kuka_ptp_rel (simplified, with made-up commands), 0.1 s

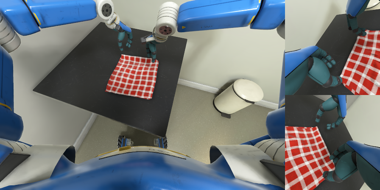R joints 96 52 -92 105 -106 59 -116, 574 -46 815, -15 -5 -99, 95 28 -15, 40, tips 15 19 124, 21 75 125, 4 75 125. L joints 88 51 -86 83 93 -53 13, 659 98 815, -12 10 -99, -78 60 16, 41, tips 15 -19 124, 21 -75 125, 4 -75 125. Torso joints 437. Base. Head 0 60. Camera 120 0 1211, 49 0 -87, 0 -100 0

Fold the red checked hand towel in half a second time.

R: PTP_REL {A1 0.61, A2 0.47, A3 -0.57, A4 2.08, A5 -0.19, A6 -1.60, A7 -1.40}
R: GRIP(43.2)
R: SET_middle({middle_x 0.0, middle_y 1.4, middle_z 0.0})
L: PTP_REL {A1 -0.06, A2 -0.16, A3 0.08, A4 -0.34, A5 2.31, A6 0.46, A7 -5.05}
L: GRIP(43.7)
L: SET_thumb({thumb_x -0.1, thumb_y 1.3, thumb_z 0.0})
